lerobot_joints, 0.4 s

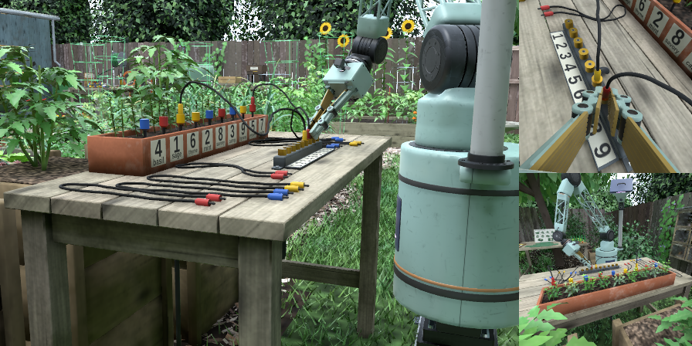R joints 62 37 128 -132 -54 16, 429 -319 69, 35 61 -71, 87 -50 0, 11. Torso joints 32. Camera 20 1204 228, 35 -92 -18, -93 -36 1
{"j1.pos": 61.9, "j2.pos": 37.1, "j3.pos": 127.6, "j4.pos": -132.5, "j5.pos": -54.0, "j6.pos": 16.3, "grip.pos": 6, "t1.pos": 32.3}

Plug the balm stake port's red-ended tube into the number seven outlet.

{"j1.pos": 62.0, "j2.pos": 37.2, "j3.pos": 127.4, "j4.pos": -132.6, "j5.pos": -54.4, "j6.pos": 16.3, "grip.pos": 16, "t1.pos": 32.6}
